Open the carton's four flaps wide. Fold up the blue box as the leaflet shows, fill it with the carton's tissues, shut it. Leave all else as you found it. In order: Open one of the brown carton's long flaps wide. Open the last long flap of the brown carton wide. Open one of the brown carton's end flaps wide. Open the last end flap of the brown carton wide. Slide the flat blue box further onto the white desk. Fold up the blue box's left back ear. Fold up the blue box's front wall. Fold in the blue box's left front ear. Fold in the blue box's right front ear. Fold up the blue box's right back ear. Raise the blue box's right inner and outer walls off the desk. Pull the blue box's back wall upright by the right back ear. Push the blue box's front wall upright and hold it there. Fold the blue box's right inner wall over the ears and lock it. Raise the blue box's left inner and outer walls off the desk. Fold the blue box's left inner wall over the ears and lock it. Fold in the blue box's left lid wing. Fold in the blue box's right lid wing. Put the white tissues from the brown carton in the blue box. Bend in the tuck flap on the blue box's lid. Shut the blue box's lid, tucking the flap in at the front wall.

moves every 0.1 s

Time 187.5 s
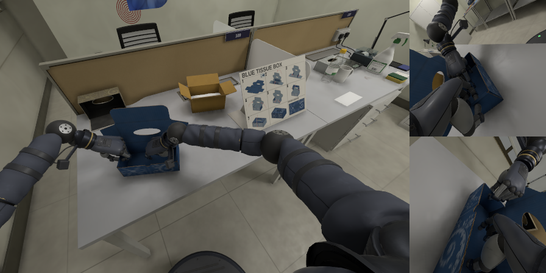C547 R452647354500598522400499503047t511504624i514590626m507544573r490540565l479539558e552589324 L418638346504599515401505488000t518464605i519446608m507455563r490459557l478458551e383592263 E488548

L497510501501501491500t501497499r500498499
L497513501t500497499
L497515501t500498499i501506497
L497514501
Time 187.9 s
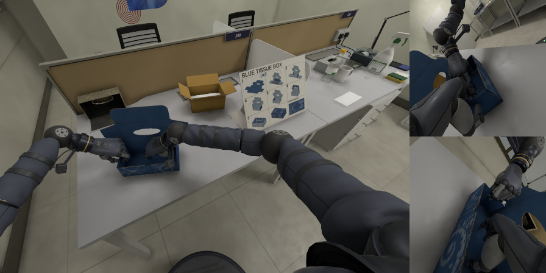C547 R452647354500598522400499503047t511505624i514590626m507544573r490540565l479539558e551589324 L418640346512598516401513489000t518464605i519446608m507455562r490457556l478458551e383594262 E488548

L497513501t500498500
L497514501
Li501505498
hold
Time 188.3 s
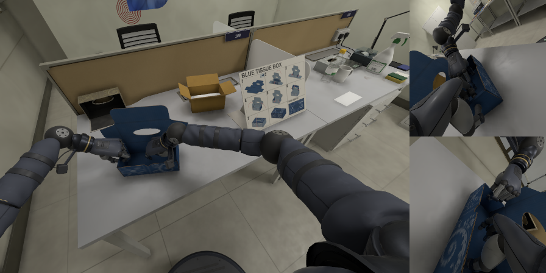C547 R452647355500598522400499503047t511505624i514591626m507544573r490540565l479539558e551589324 L418640346511598517401513490000t518465605i519447607m507454561r490457556l478458551e383594263 E488548

hold
L498512501t500499499i500503499m500500501
L500511501t500499500i500501500
L500508501t500501500i500499500
L500504501498500501500t500503501i500497500
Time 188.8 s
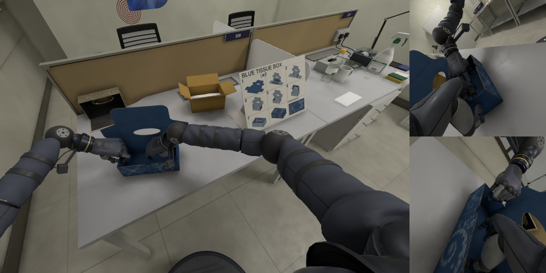C547 R452647355500598522400499503047t511505624i514590626m507544573r490540565l479539558e552589324 L418640346511598516401513489000t518465605i520446608m507453561r490457556l478458551e384594262 E488548

L499501501498500503500t500504501i499496500
L499498501499500504500t500507500i499490500m500502503r500501502l500501501
L499493501499499505500t499513500i498483500m500501504l500502503
L500488502499499506500t498514502i498482500m500502508r500502506l501502506
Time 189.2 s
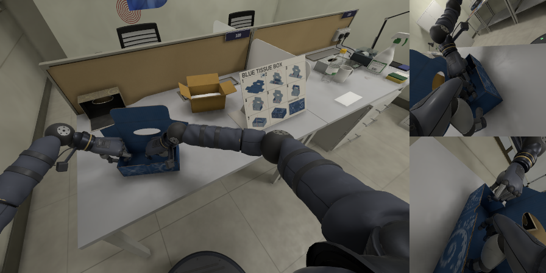C547 R452647354500598522400499503048t511504624i514590626m507544573r490540565l479539558e552588324 L418638346505599515401507488014t517474606i518435608m507455564r490458558l478459552e383593262 E488548

L499481502499500505500t498509501i498488500m500501509r500501504l500501504
L498475502500500503500t499504500m500501507l500500502e493486502
L495476502505502500500m500500504r500500502l500500502
L492481502510506498500
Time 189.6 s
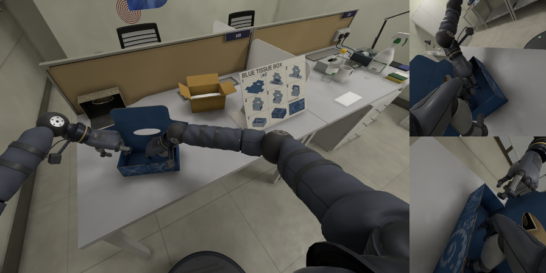C547 R452647354500598522400499503048t511504624i514590626m507544573r490540565l479539558e552589324 L417628346500598517401502489028t516483607i516423608m507457573r490459562l478460557e380588262 E488548

L490488502513508496500r500500502
L489492502514508494500r500500502l501500501
L489494502514508494500r500500502
L489494503514508494500r500500502
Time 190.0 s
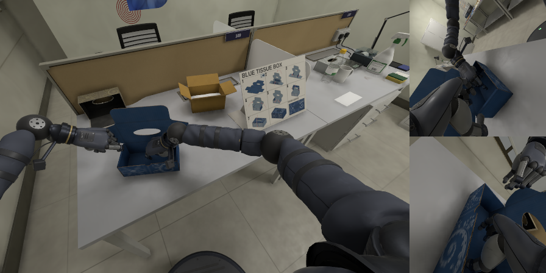C547 R452647354500598522400499503048t511504624i514590626m507544573r490540565l479539558e552589324 L414623347510593537401510502029t516483607i516423608m507457574r490459565l479460559e378589257 E488548

L489494503514508494500l500501501
L488495503514508495500
L488495503514508495500
L489495503514508494500
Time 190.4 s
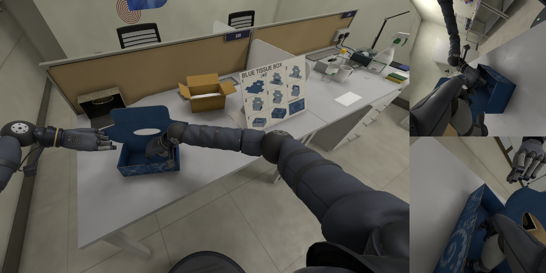C547 R452647354500598522400499503048t511504624i514590626m507544573r490540565l479539558e552589324 L409619348523581554403516517029t516483607i516423608m507457574r490459566l479461560e377591253 E488548

L489495503514509494500
L489495503514509495500
L489495504514508495500
L490495507514507494500
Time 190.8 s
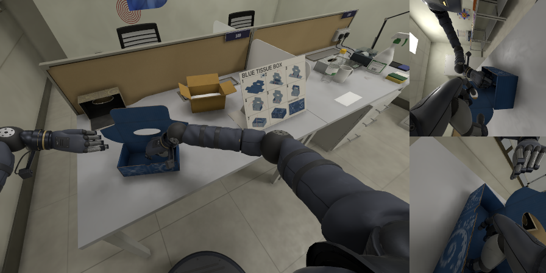C547 R452647354500598522400499503048t511504624i514590626m507544573r490540565l479539558e552589324 L405616349536566566407518533029t516483607i516423608m507457574r490459566l479461560e379593253 E488548

L492496519511506496500
L495497531507504498500
L499499533502502499500
L500500528
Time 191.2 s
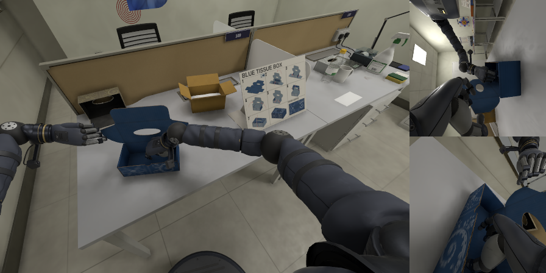C547 R452647354500598522400499503048t511504624i514590626m507544573r490540565l479539558e552589324 L404613359544556570411518541029t516483607i516423608m507457574r490459566l479461560e384592264 E488548

L499501516
L499501506
hold
L499502502500500500500
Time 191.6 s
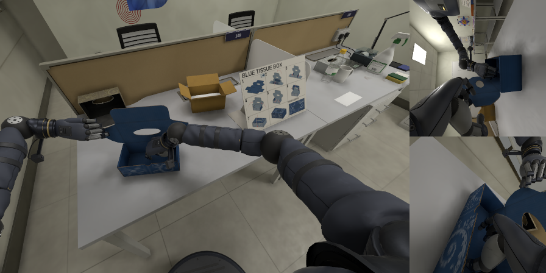C547 R452647354500598522400499503048t511504624i514590626m507544573r490540565l479539558e552589324 L404613362544556570411518541029t516483607i516423608m507457574r490459566l479461560e386590269 E488548

hold
hold
hold
hold
R503517500 L505502503
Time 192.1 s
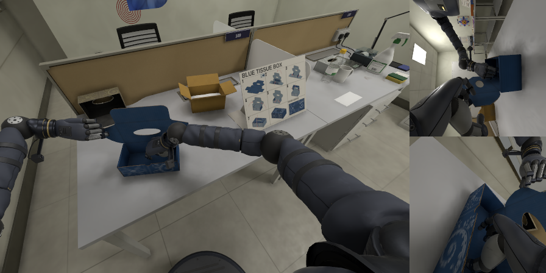C547 R452647354500598522400499503048t511504624i514590626m507544573r490540565l479539558e552589324 L404613363544556570411518541029t516483607i516423608m507457574r490459566l479461560e386590269 E488548

R503518500 L511502504e500503497
R504519500 L516503504e499504496
L517503502
L513506497
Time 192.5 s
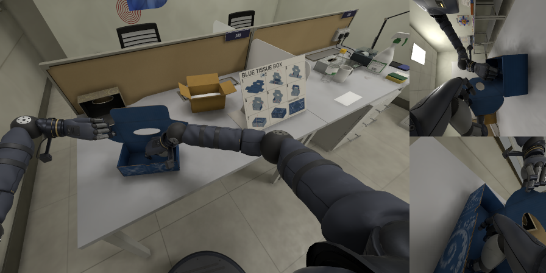C547 R452646354499598522400499503048t511503624i513589626m507544573r490540565l479539558e552589324 L411613363544556570411518541029t516483607i516423608m507457574r490459566l479461560e386592268 E488548

L508509491
L506512485
L507513482
L511513483
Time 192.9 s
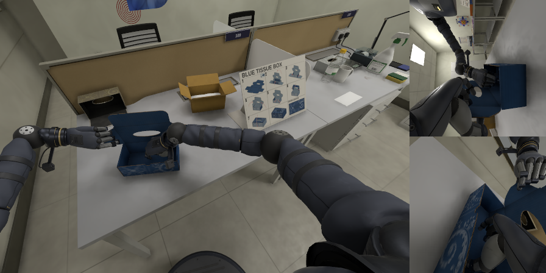C547 R452646354499598522400499503048t511503624i513589626m507544573r490540565l479539558e552589324 L414617356544556570411518541029t515483607i516423608m507457574r490459566l479461560e384596260 E488548

L515512485
L519509488t501500500
L522507492
L524505497
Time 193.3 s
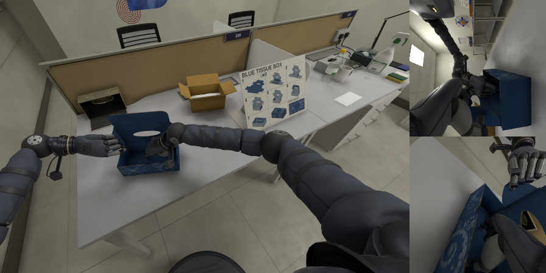C547 R452646354499598522400499503048t511503624i513589626m507544573r490540565l479539558e552589324 L423620350543556570410518541031t516485607i516423608m507455574r490459566l479461560e383600253 E488548

L526504503e504504499
L527504509
L527504515t500496499m500502500
L523504521t497494498
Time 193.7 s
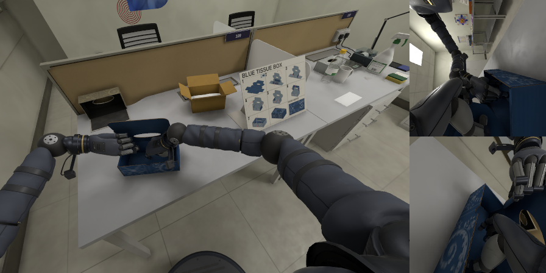C547 R452647355499598522400499503048t511503624i513589626m507544573r490540565l479539558e552589324 L433620353543557570410517541032t520486608i516423608m506455576r490459566l479461560e385602254 E488548

L518503525
L509503525t497497499m500502499
L503502524m500501499
L500501524t499500500
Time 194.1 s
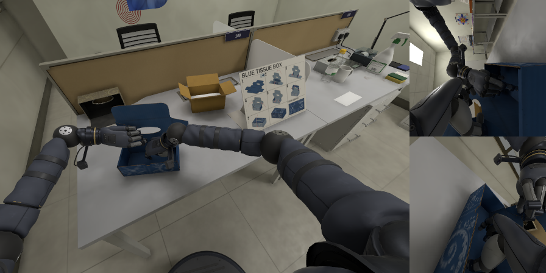C547 R452647354499598522400499503048t511503624i513589626m507544573r490540565l479539558e552589324 L437621362544556570411518541027t516481606i516423608m506457574r490459566l479461560e391602263 E488548

L499501523t499501500
L498502518
Lt498501500
L499502496t498502500
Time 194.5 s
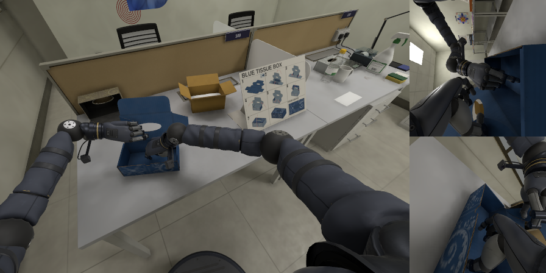C547 R452647354500598522400499503048t511503624i513589626m507544573r490540565l479539558e551589324 L437620367544556570411518541027t516482606i516423608m506457574r490459566l479461560e394600269 E488548

L500502484
L498503477e486504475
L494503476t500501500e485502474
L488502478
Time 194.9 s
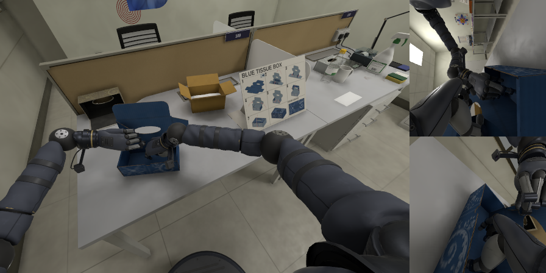C547 R452647354499598522400499503048t511503624i513589626m507544573r490540565l479539558e552589324 L436620356543556570411518541028t515483607i516423608m506457574r490459566l479461560e389602260 E488548

L483502481t501501500
L478502485t501500500
L475502491t501500500
L473502497
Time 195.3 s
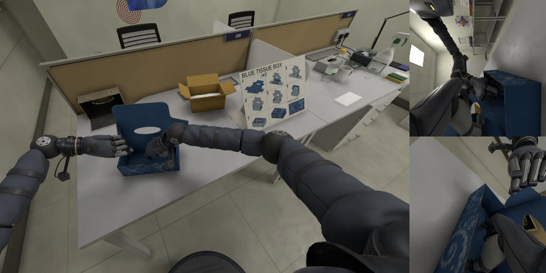C547 R452647354499598522400499503048t511503624i513589626m507544573r490540565l479539558e552589324 L426620350544556570411518541029t516484607i516423608m506457574r490459566l479461560e384601252 E488548

L476502502
L485502504
hold
L499502503
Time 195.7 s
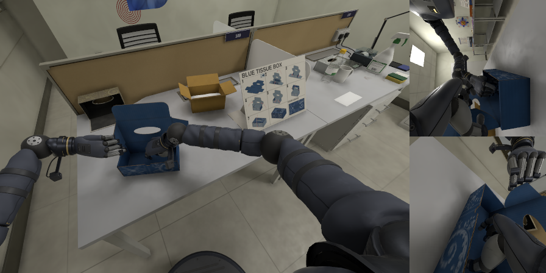C547 R452647354499598522400499503048t511503624i513589626m507544573r490540565l479539558e552589324 L421620350544556570411518541029t516484607i516423608m506457574r490459566l479461560e383600252 E488548

hold
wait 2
L499503503
hold
hold
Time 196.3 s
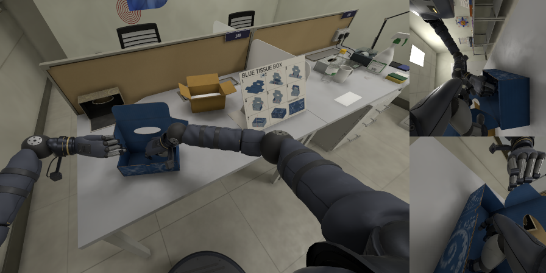C547 R452647354499598522400499503048t511503624i513589626m507544573r490540565l479539558e552589324 L421621350544556570411518541029t516484607i516423608m506457574r490459566l479461560e383600253 E488548

L499502503
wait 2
R504504499t504507501i502492498 L502500495495499502500t499506508i498492511
R504488498t505518500i503481497m500500498r500500498l500500498 L504499489490498505500t500511515i499487518
R502469496t505529498i504469495m500500497r500500497 L506496483487498508500t499514515e486485492
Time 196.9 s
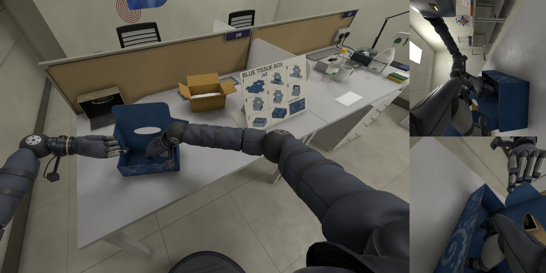C547 R454645353501598521400501503036t514511625i515580624m507544572r490540565l479539558e553588323 L422621347541563566410518539039t515490616i515413620m506457574r490459566l479461560e382599250 E488548

R502453495t503527496i503476494m500500497l501500498 L507493481485497509500e486483494
R505450495502499501500i502488495m500500497r500500497l501501498 L508495485486494508500t502505503i500497501e489485496
R505462497503498502500t499476499i498519491m500500504r500500504l500500503 L507499494490493506500t502501501
R503483499t499477493i498519489 L503501499495496503500
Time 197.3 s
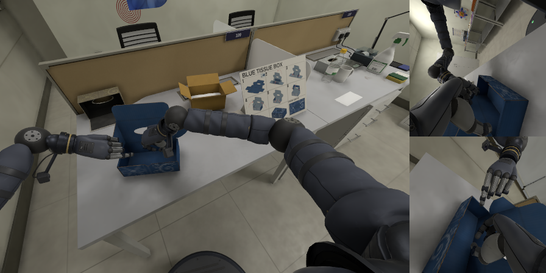C547 R455626352499597523400499502008t516530622i517563616m507544570r490540562l479540556e557580327 L425619341528578556405513529052t517499624i515407626m506457574r490459566l479461560e377593248 E488548

R501497500t500486485 Lt498500500
Rt500500487i499504498
Rt499496498i500501499
R498510500499501499500t499499500i501498499 L499500501503502498500
